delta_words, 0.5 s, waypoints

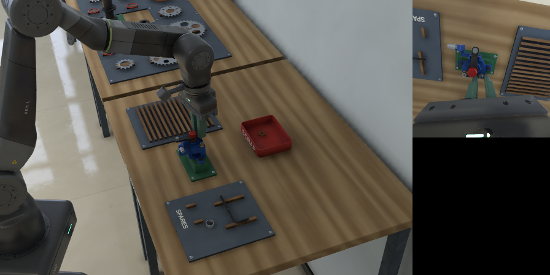R -57 859 1078, 0 100 0, -54 0 84, 15. Base. Camera 941, -3 63 77, 100 5 0

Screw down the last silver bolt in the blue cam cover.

R left 7 up 1 away 4 ccw 63 close 1 B500500500
